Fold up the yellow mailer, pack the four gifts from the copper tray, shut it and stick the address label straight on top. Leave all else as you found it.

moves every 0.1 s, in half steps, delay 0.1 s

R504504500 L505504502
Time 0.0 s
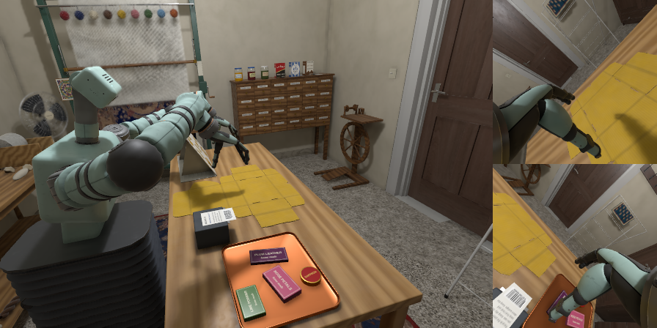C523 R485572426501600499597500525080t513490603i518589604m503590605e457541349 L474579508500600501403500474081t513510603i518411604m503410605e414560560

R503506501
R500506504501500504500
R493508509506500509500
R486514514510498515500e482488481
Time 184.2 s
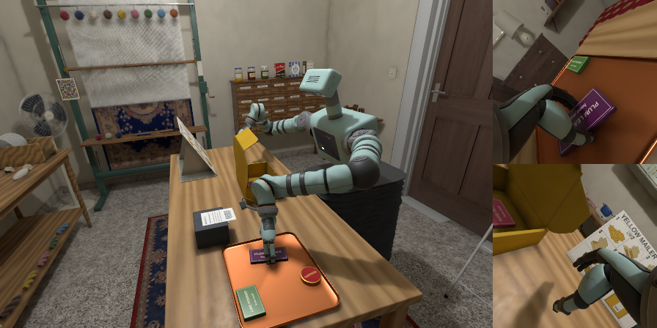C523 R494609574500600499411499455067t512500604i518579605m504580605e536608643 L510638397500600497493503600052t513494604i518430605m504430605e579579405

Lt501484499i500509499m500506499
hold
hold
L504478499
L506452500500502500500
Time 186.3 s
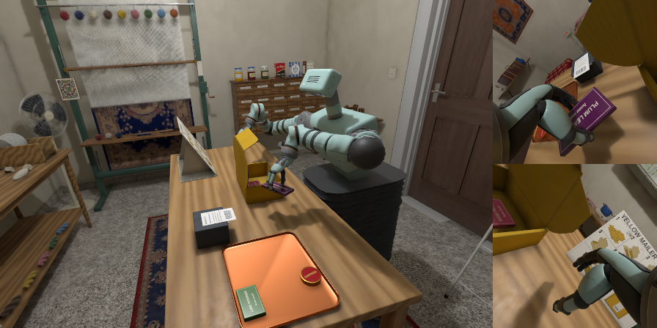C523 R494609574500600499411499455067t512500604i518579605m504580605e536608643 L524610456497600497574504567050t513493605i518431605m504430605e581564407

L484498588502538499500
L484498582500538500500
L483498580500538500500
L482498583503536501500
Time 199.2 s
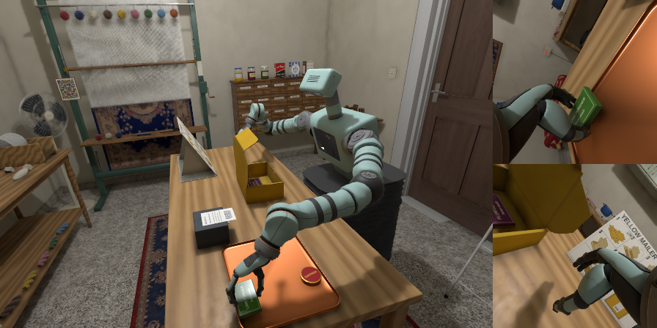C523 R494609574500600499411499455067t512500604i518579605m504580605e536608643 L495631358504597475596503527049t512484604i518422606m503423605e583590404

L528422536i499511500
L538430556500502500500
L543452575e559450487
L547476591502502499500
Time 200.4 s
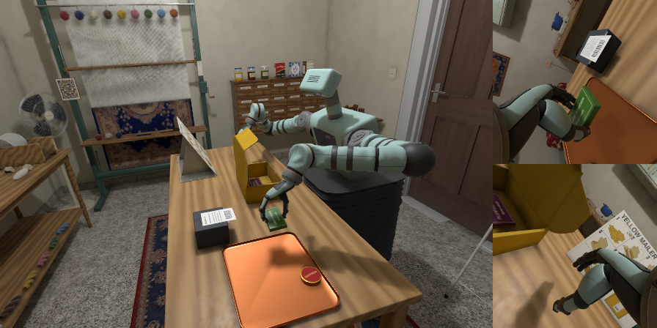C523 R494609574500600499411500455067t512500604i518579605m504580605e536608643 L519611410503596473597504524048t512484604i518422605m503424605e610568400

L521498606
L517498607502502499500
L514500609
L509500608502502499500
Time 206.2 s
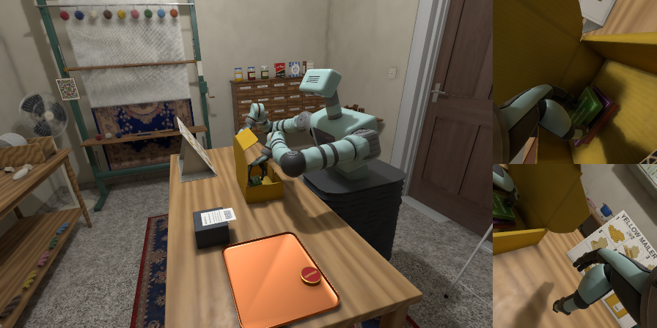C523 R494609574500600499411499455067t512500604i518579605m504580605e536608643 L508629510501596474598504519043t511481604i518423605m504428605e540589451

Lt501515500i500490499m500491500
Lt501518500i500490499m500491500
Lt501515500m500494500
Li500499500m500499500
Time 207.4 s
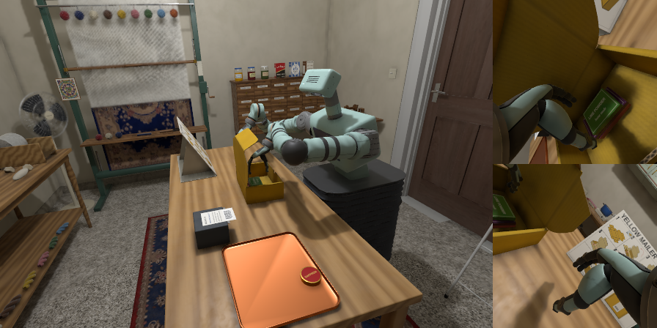C523 R493609574500600499411499455067t512500604i518579605m504580605e536608643 L510616507501597475598503517069t512501604i518419605m504420605e541575448

L543472403506524498500e563534388
L535492393506524498500e579558386
L530502388505524496500i500499500m500499500e594570395
L528502387505524496500e609570406
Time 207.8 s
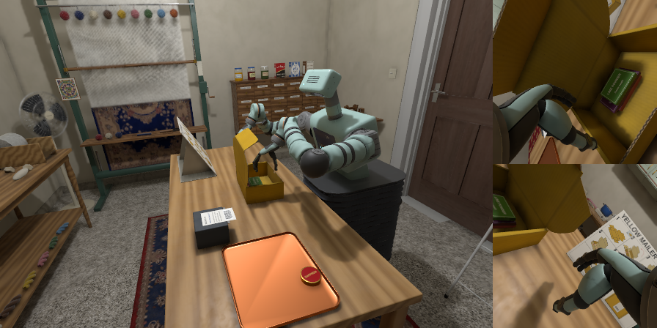C523 R494609574500600499411499455067t512500604i518579605m504580605e536608643 L518609488499598480600501500070t512502604i518420605m504420605e554581424

L527504386506524498500e619564420
L525504386504524499500m500500501e623554435
L526506388503524497500t501501500e617544453
L526506388503524497500e608540469
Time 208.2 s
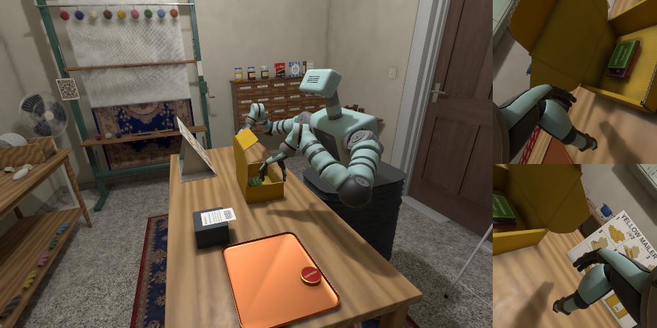C523 R494609574500600499411499455067t512500604i518579605m504580605e536608643 L523609464497599485598500481071t512502604i518419605m504419605e580596406

L524508389506524498500e593540484
L524506389506524498500e575536493
L524508389503522497500i500499500m500499499e554532500
L523510391503522497500e538524502
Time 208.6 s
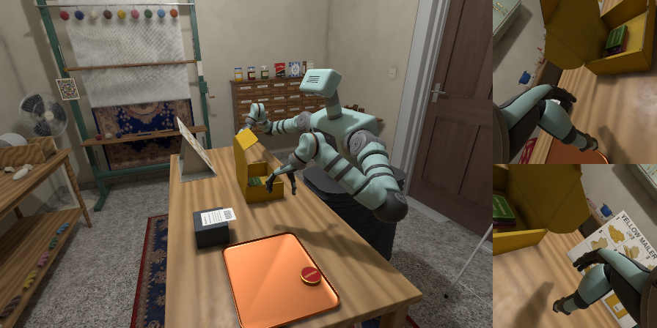C523 R494609574500600499411499455067t512500604i518579605m504580605e536608643 L528609439496599490593500463071t513503604i518419605m504419606e602607401

L523510391505524496500e525514503
L522512390505524496500i500501500m500501500e513502501
L520512390503522497500i500500501m500500501e503490497
L519514393503522497500e495482493
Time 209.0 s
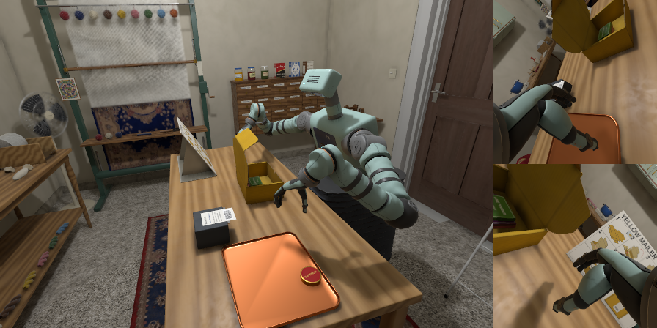C523 R494608574500600499411499455067t512500604i518579605m504580605e536608643 L532610415496600495585500447072t513503604i518418605m504418605e610612402

L519514393505522496500m500499500e484472492
L519514391505522496500e472462490
L517516394503522497500i500500499e464454491
L516516401503520497500e451446492
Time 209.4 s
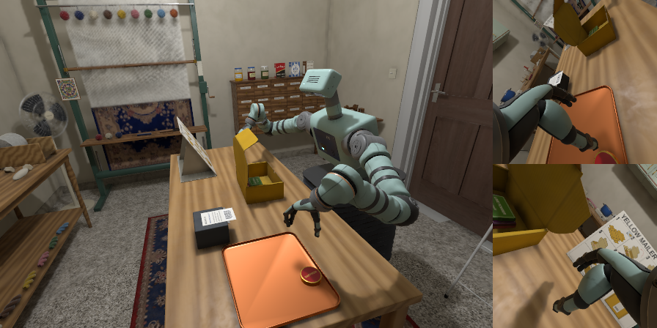C523 R494609574500600499411499455067t512500604i518579605m504580605e536608643 L536613390497600500574502433073t513503604i518418606m504418605e608608401

L513510430501514497500
L506506472
L503504497497502499500
hold
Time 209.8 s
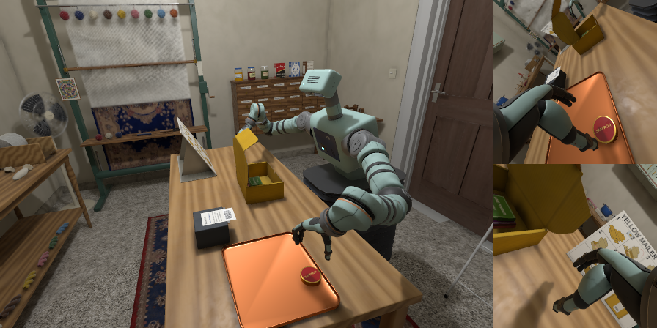C523 R494609574500600499411499455067t512500604i518579605m504580605e536608643 L538614375498600503567503426073t513503604i518418605m504418605e601601400

hold
L501502502
L501508502
L501532502
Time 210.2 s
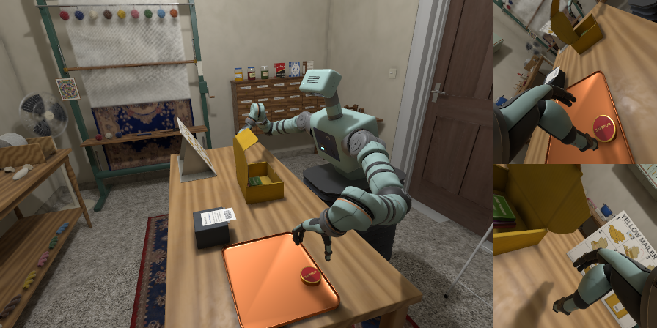C523 R494609574500600499411499455067t512500604i518579605m504580605e536608643 L538615375499600502567502425073t513503604i518418605m504418605e601601400

L501558502
L500572500
L502574499
L503558501
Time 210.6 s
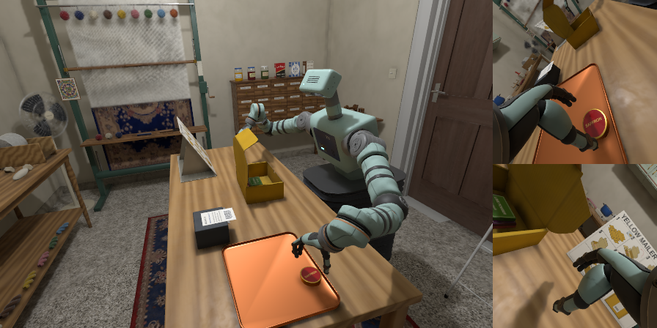C523 R494609574500600499411499455067t512500604i518579605m504580605e536608643 L538627375499600502567503425073t513503604i518418605m504418605e601607402

L501542502e487522512
L501536502
L501532502
L503520501
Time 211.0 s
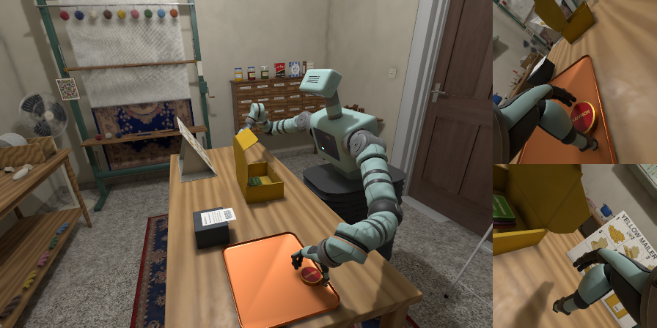C523 R494609574500600499411499455067t512500604i518579605m504580605e536608643 L538637375498600502567503425073t513503604i518418605m504418605e600614404

hold
Lt500501500
Lt500496500i500505500m500504500
Lt500494500i500507500m500505500
Li500507500m500505500
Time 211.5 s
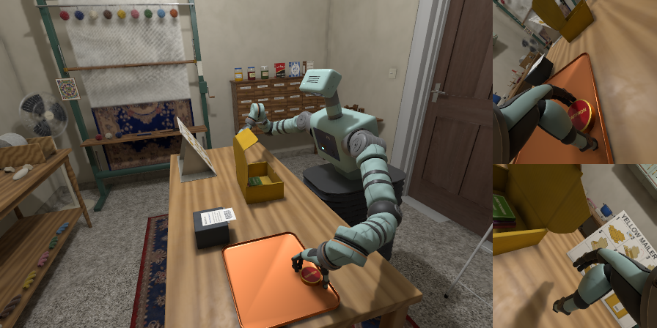C523 R494609574500600499411499455067t512500604i518579605m504580605e536608643 L538638374499600502567502425070t513502604i518420605m504420605e600615405

Lt500493500i500507500m500505500
Lt500493500i500507500m500505500
Lt500493500i500506500m500505500
L501502502t500493500i500506500m500505500
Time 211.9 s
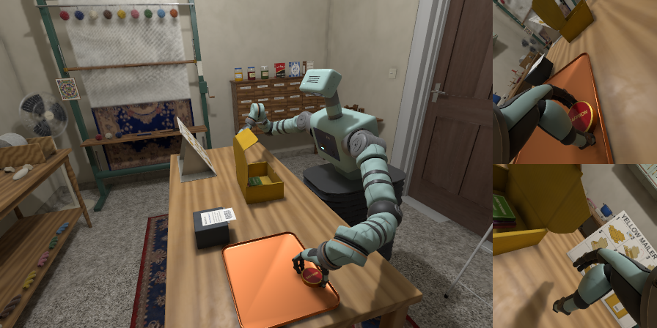C523 R494609574500600499411499455067t512500604i518579605m504580605e536608643 L538638374499600502567502425057t513497604i518429605m504426605e600615405

Lt500498500i500501500m500505500
Lm500505500
Lm500505500
Lt500494500i500504500m500501500
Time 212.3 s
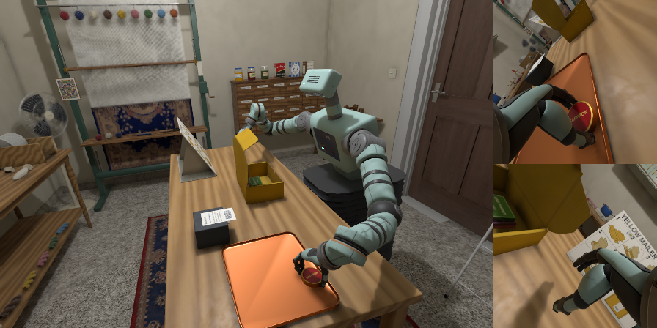C523 R494609574500600499411499455067t512500604i518579605m504580605e536608643 L538638375499600502567502425054t513497604i518429605m504431605e600615405

Lt500488500i500507500m500501500
Lt500482499i499510499m500503499
hold
Lt501483499i499510499m500505499
hold
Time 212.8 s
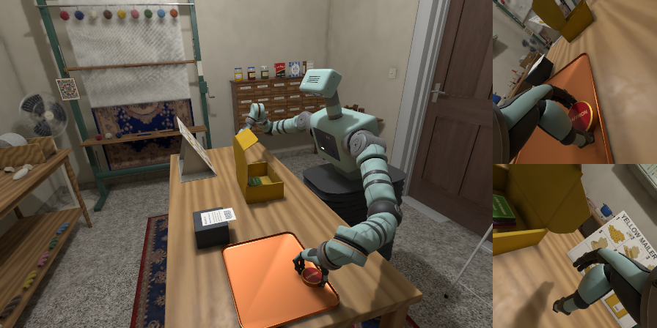C523 R494609574500600499411499455067t512500604i518579605m504580605e536608643 L538638374499600502567502425052t513495604i518430605m504431605e600615405

hold
L498478501
L496452501
L505432507500496500500
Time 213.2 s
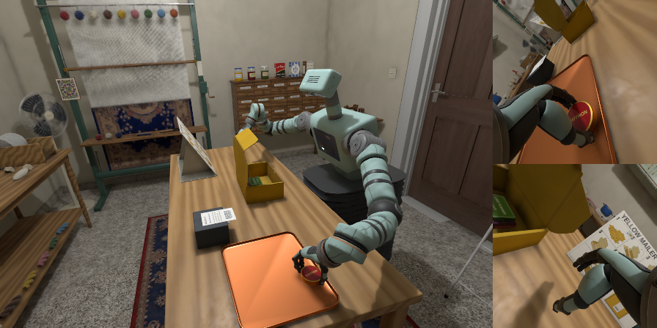C523 R494609574500600499411499455067t512500604i518579605m504580605e536608643 L537635374499600502567502425052t513495604i518430605m503431605e600614404

L514422518500492500500
L519424537500482500500
L518432560500474500500e553490492
L503452583501470502500e541510501
